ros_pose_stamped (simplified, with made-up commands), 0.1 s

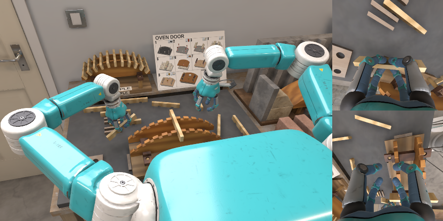R 438 -71 1016, 12 2 -99, -57 82 -5, 37, tips 0 -25 123, 25 0 123, 0 25 123, -25 0 123. L 499 256 912, 5 -14 -99, 96 -27 8, 13, tips 0 12 121, 13 0 122, 0 -15 122, -15 0 122. Base. Camera -180 244 1551, 74 -19 -64, -23 -97 3
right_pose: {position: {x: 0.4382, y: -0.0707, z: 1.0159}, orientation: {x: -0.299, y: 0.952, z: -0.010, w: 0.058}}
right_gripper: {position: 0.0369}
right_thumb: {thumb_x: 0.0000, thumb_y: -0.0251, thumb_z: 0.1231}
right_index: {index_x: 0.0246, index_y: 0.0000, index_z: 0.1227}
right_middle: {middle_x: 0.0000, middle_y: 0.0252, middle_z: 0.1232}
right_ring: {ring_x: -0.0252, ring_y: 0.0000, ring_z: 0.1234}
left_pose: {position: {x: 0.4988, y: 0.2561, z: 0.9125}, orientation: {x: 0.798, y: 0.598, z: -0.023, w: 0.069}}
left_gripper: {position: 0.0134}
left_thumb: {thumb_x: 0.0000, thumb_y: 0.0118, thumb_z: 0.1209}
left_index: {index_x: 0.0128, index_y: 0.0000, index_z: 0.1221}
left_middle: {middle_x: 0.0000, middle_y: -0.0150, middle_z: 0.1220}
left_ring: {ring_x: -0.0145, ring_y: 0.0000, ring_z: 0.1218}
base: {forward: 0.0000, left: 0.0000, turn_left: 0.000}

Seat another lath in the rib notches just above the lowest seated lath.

right_pose: {position: {x: 0.4580, y: -0.1139, z: 0.9904}, orientation: {x: -0.262, y: 0.964, z: -0.005, w: 0.039}}
right_index: {index_x: 0.0247, index_y: 0.0000, index_z: 0.1226}
right_middle: {middle_x: 0.0000, middle_y: 0.0253, middle_z: 0.1231}
right_ring: {ring_x: -0.0257, ring_y: 0.0000, ring_z: 0.1226}
left_pose: {position: {x: 0.4861, y: 0.2560, z: 0.9261}, orientation: {x: 0.753, y: 0.649, z: -0.063, w: 0.090}}
left_gripper: {position: 0.0001}
left_thumb: {thumb_x: 0.0000, thumb_y: -0.0131, thumb_z: 0.1020}
left_index: {index_x: -0.0256, index_y: 0.0000, index_z: 0.0864}
left_middle: {middle_x: 0.0000, middle_y: 0.0229, middle_z: 0.0881}
left_ring: {ring_x: 0.0238, ring_y: 0.0000, ring_z: 0.0870}
